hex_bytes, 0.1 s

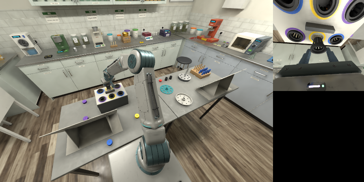R -276 564 662, -34 85 41, -77 -1 -64, 54. Base. Camera 1623, 0 71 71, 100 0 0

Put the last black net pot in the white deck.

8307EE84F800800800945800800800
